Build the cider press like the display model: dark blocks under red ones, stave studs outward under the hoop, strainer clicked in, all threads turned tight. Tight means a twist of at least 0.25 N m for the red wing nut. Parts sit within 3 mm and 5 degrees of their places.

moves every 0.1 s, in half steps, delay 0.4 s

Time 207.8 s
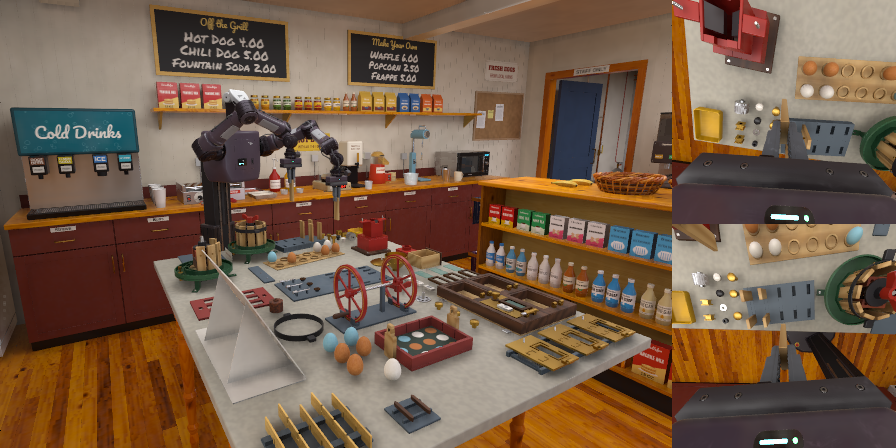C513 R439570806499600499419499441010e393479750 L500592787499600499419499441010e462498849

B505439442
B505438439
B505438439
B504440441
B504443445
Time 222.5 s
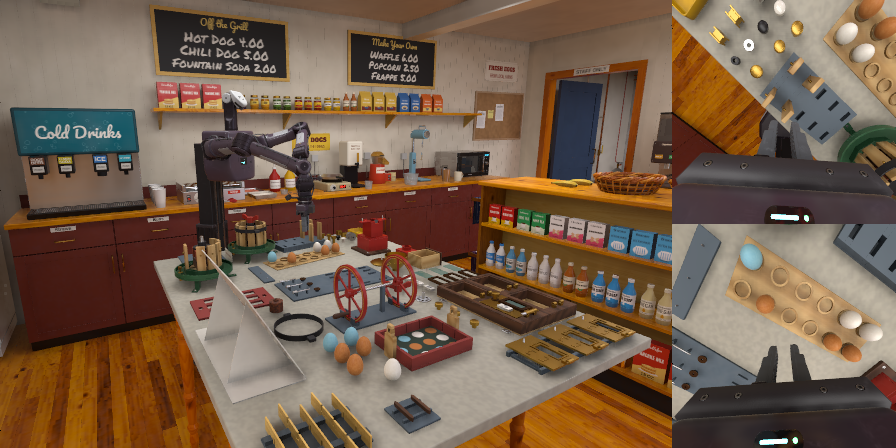C513 R464616726500600500529500596018e394515724 L457604821500600499471499404018e447500885

hold
hold
hold
hold
hold
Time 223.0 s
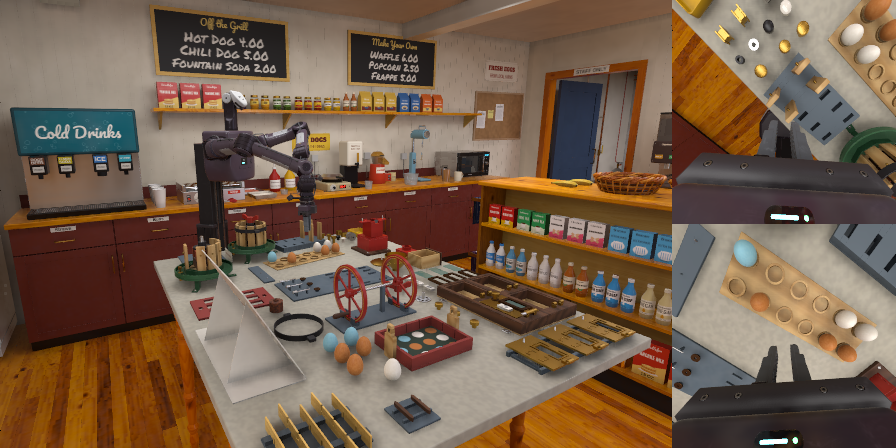C513 R465617726500600500528500596018e397515727 L457604822500600500472500404018e446500888

hold
L502510485500514500511
L511524468500528500500
L517538447500544500500
L521546431500558500500
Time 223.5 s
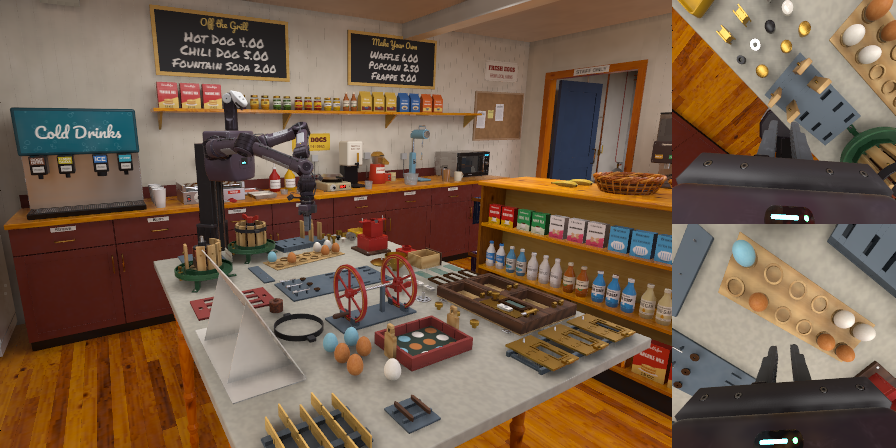C513 R466617727500600500528500596018e397515727 L457604823500600500472500404018e446500889

L520548426500560500500
L518544435499554498500
L513538457499538498500
L506528480499522498500
L501516494497510499500
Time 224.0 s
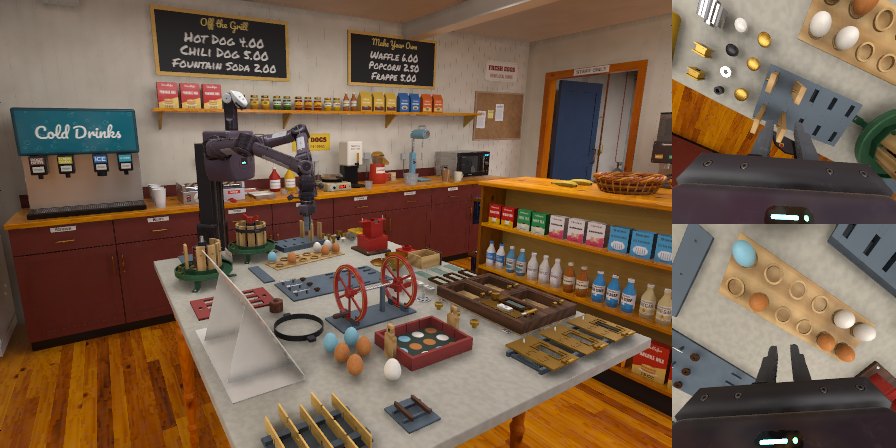C513 R466617727500600500528500596018e397515727 L462613809500600500438500421029e446505875

hold
hold
hold
hold
L499516506
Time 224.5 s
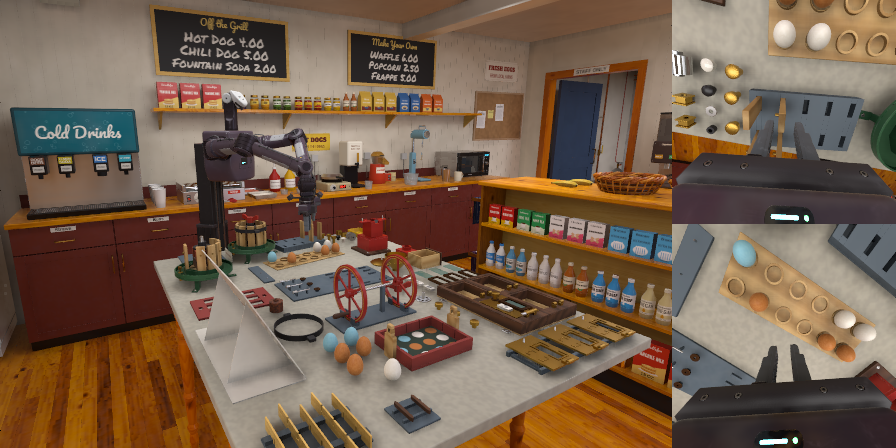C513 R466617727500600500528500596018e397515727 L464621800500600500420500440029e443511861

L501534509e503536498
L500538507e503542498
L500532504
R498496504 L499518503
L498504504500500500500
hold
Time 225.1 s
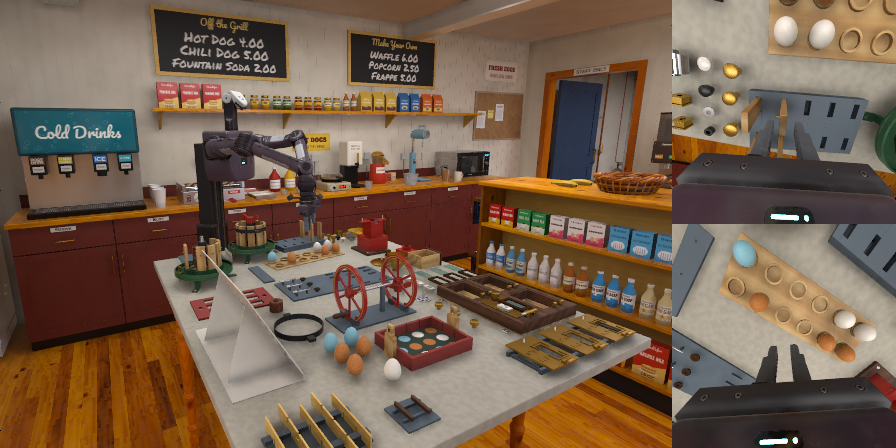C513 R465617727500600500528500596018e397515727 L465625800500600500420500440029e444514861

L498498504500500500471
L499498503
hold
hold
hold
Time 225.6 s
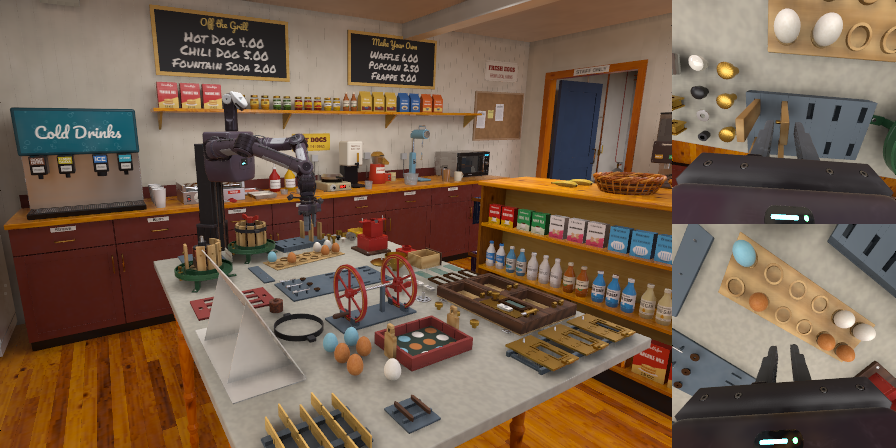C513 R466616727500600500528500596018e396516727 L465630801500600500420500440029e444518861

L497498502
hold
hold
hold
hold
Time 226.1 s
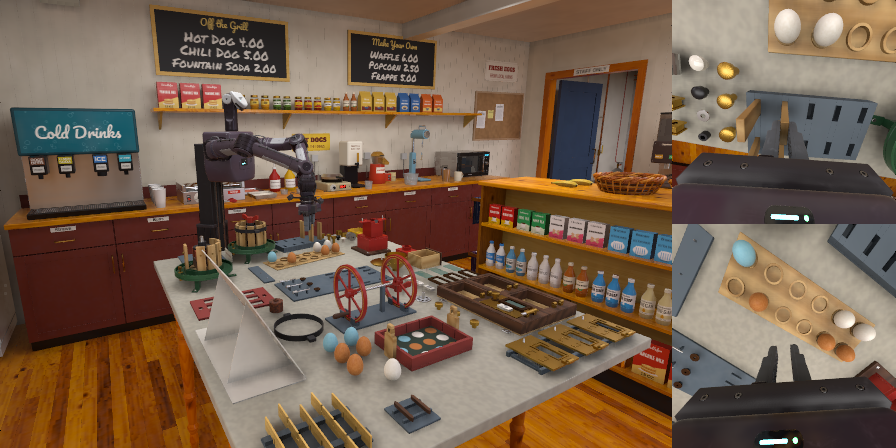C513 R466617727500600500528500596018e396516727 L465630801500600500420500440010e444518861

hold
hold
L499498506
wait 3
L499476503
L499448503
L498420504
R495498508500500500511 L497400507
